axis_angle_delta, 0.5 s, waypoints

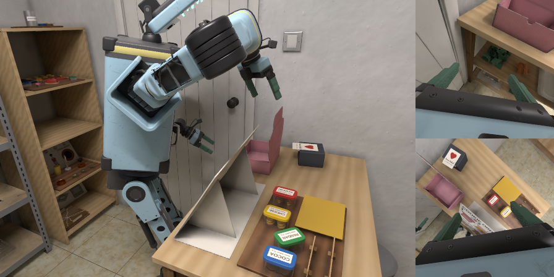R 389 -234 1207, 43 1 -90, 31 -94 14, 110. L 280 231 817, 79 -21 -57, -26 -97 0, 110. Base. Camera 67 -1059 1418, 14 91 -39, 99 -16 -3

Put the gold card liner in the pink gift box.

right position: 2.4 -7.8 -10.7; rotation: 0.64 0.22 -0.73 21.5; gripper: 7.0
left rotation: 0.63 -0.77 -0.13 0.2
base: 0.0 0.0 0.0
